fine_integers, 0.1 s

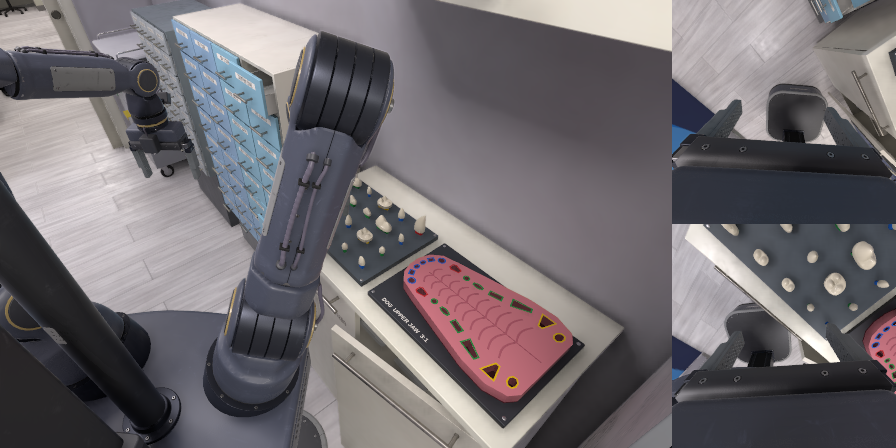R 387 -221 921, 0 0 -100, 0 -100 0, 110. L 456 134 955, 0 0 -100, 0 -100 0, 110. Base. Camera -257 -352 1454, 74 11 -66, 11 -99 -4
38682,-22114,92051,-31408,1,33,11000,45565,13370,95495,31414,-12,-17,11000,0,0,0

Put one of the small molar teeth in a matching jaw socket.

39804,-21766,91889,-31370,-1505,47,7000,45566,13371,95458,31413,-11,-4,11000,1,9,2
